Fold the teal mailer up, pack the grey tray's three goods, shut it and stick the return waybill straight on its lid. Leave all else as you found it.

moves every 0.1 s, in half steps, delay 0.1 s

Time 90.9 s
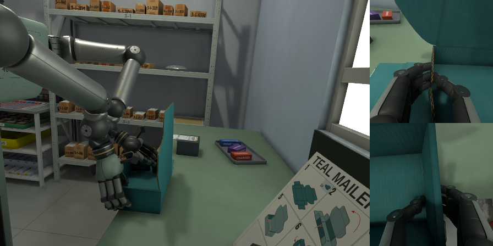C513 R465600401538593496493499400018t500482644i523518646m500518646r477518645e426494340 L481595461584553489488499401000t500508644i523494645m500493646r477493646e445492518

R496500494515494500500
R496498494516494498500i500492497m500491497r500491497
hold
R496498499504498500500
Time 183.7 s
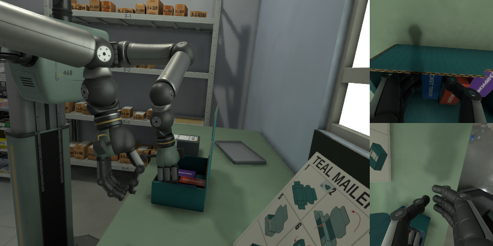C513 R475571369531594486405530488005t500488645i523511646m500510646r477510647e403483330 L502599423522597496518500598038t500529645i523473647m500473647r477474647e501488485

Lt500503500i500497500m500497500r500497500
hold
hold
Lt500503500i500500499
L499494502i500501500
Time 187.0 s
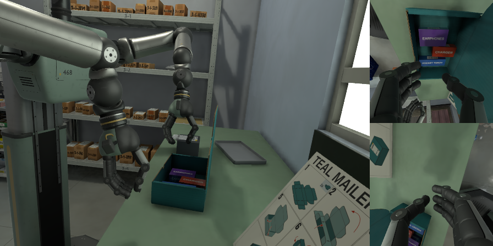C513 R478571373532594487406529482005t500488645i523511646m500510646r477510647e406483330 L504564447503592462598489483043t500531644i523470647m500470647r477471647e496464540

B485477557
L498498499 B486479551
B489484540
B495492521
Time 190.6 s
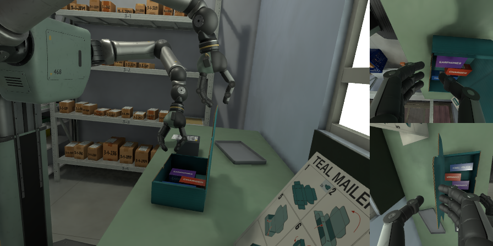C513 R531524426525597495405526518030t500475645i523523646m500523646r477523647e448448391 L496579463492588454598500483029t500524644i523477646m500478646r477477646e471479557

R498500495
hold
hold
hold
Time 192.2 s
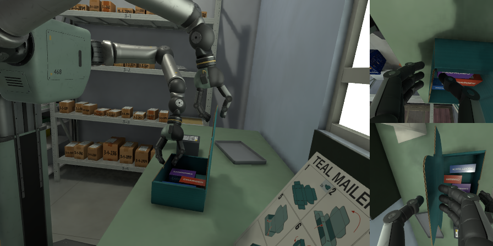C513 R530535426526596496405526516030t500475645i523523646m500523646r477523647e450452387 L494591459492588454598500483029t500524644i523477646m500478646r477477646e475486552

L498498499
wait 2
Rt500502500i500499500m500499500r500498500 Lt500499500i500501500m500501500r500501500
Rt500505500i500495500m500496500r500494500 Lt500496500i500504500m500504500r500504500
Rt500505500
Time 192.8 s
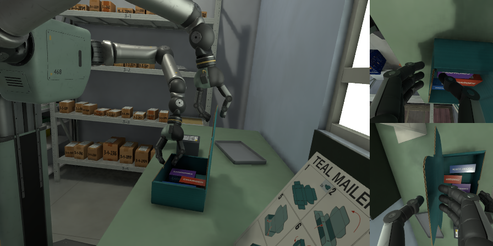C513 R530534426526596496405526516029t500476645i523523646m500523646r477522647e450452387 L494591459492588454598500483028t500524644i523478646m500478646r477478646e475486552

Rt500505500i500495500m500496500r500494500 Lt500496500i500504500m500504500r500504500
Rt500505500i500495500m500496500r500494500 Lt500496500i500504500m500505500r500505500
Rt500505500i500495500m500496500r500494500 Li500504500
Rt500505500i500495500m500496500r500494500 Lt500496500i500504500m500505500r500505500
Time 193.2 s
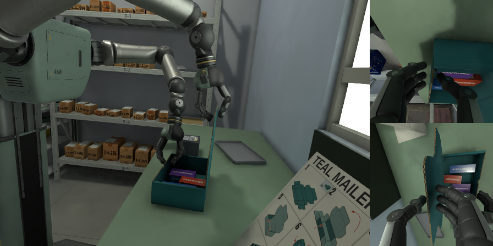C513 R530534426526596496405526516019t500482645i523517646m500518646r477515647e450452387 L494591459492588454598500483018t500519644i523483646m500483646r477483646e475486552

Rt500505500i500495500m500496500r500494499 Li500504500m500505500r500505500
Rt500505500i500495500m500496500r500494499 Lt500496500i500504500m500505500r500505500
Rt500505500i500495500m500496500r500494500 Li500504500m500505500r500505500
Rt500505500i500495500m500496500 Lt500496500i500504500m500505500r500505500
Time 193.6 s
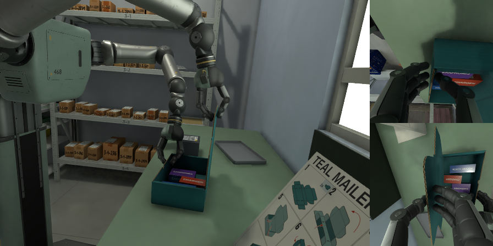C513 R530534426526596496405526516009t500487645i523511647m500513646r477508646e450452387 L494591459492588454598500483009t500515644i523487646m500489647r477489647e475486552

Rt500501500i500495500m500496500r500501500 Li500504500m500505500r500505500
Ri500495500m500496500r500501499 Lt500496500i500504500m500505500r500505500
Rt500500499i500500499m500496500 Lt500496501i500504500
Ri500500499m500496500 Li500505501m500500499r500500499
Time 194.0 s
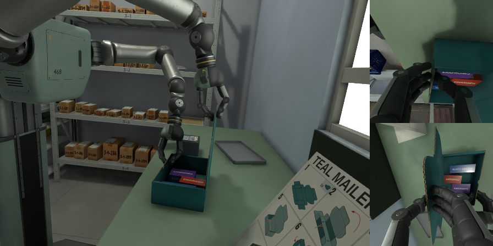C513 R529534426526596496405526516004t500488646i523507647m500509646r477508647e450452387 L494591459492588454598500483001t500512644i523492646m500493647r477493647e475486552

Rt500502499i500498499m500498500 Lt500497498i500501499m500503498r500503498
Rt500509497i500494499m500498499r500496499 Lt500490494i500504497m500508496r500508496
Rt500517493i500490497m500494497r500492497 Lt500483490i500508495m500512495r500512495
R496498499499500497500t500522489i500488495m500491495r500490496 Lt500482490i500509495m500512495r500512495
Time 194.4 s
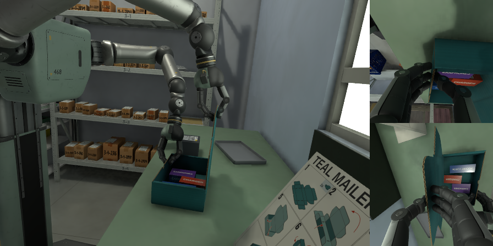C513 R530535426526596496405526516001t500489645i523507647m500507646r477507646e450452387 L494591459492588454598500483000t500510644i523493646m500494646r477494646e475486552

R496500499497500486500t500520489i500487494m500491495 Li500509496
R494500498496500473500m500490496r500490496
R489500500494500465500 Li500508497
R485500500493500463500m500491496r500491496
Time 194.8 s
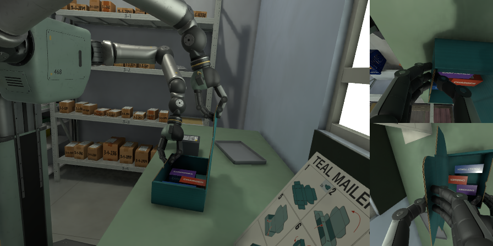C513 R529535426539592493409539515000t500490645i523506647m500506646r477506646e448451382 L494591459492588454598500482000t500510644i523494645m500494646r477494646e475486552

R478502502493500463500e487488478
R475504503493500463500
R471508503493500463500
R469514503493500463500
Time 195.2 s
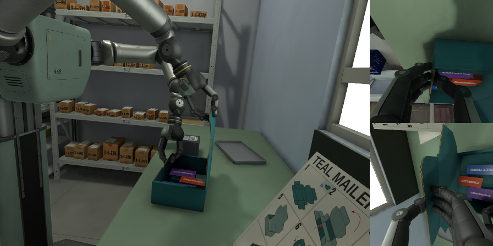C513 R525535427562578489423563513000t500489645i523506646m500506645r477506646e445448377 L494591459492588454598500482000t500510644i523494646m500494646r477494646e475486552

R467524502493500463500
R466536504494500465500
R469552503493498474500t500522488i500490496m500493497r500493497
R476562501496498483500
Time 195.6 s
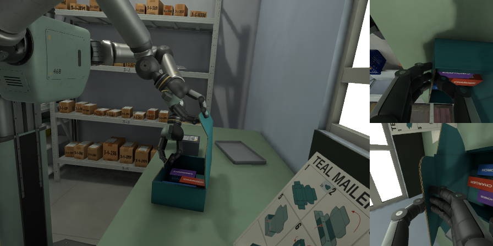C513 R519539428581558487443582510000t500488645i523504645m500504645r477504645e447449380 L494591459492588454598500483000t500510644i523494646m500495646r477495646e475486551

R487546499499500493500e520528530
hold
Rt500519491i500489495r500491496
hold
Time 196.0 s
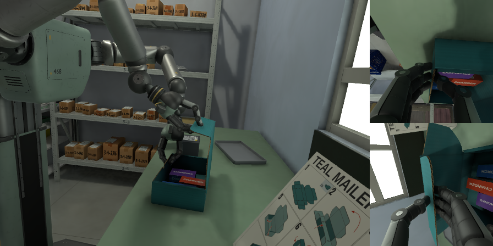C513 R516545428584553487448585509000t500490643i523505647m500506646r477506646e451454386 L494591459492588454598500482000t500510644i523494646m500495646r477495646e475486551

R499506497
hold
hold
L498496499
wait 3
R490512498499502504500t500510496i500494497m500496498r500495498
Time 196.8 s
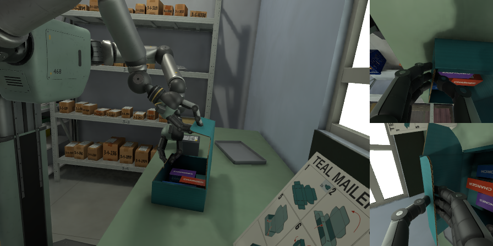C513 R516545428584553487448585509000t500490643i523505647m500506646r477506646e451454386 L494591459492588454598500482000t500510644i523494646m500495646r477495646e475486552

R482522501500502506500t500500499i500499500m500499500r500499500
R480530501501502509500t500499500i500501500m500501500r500501500
R485536500500500511500
R487538499501500513500t500500501i500501499m500501499r500501499
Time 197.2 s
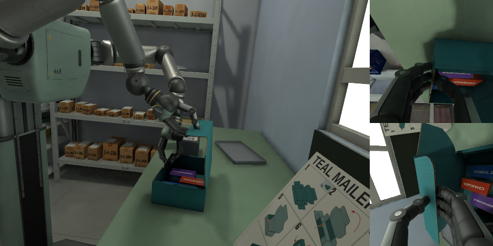C513 R513549429582556486445583510002t500488644i523507647m500508646r477508647e452455387 L494591459492588454598500482000t500510644i523494646m500495646r477495646e475486551

R487538499502502516500t500501500
R483528500502500516500t500500499i500504499m500504499r500504499
R476516501502500516500t500499498i500511498m500509499r500509499
R457506504502502516500t500496498i500514498m500513499r500514499
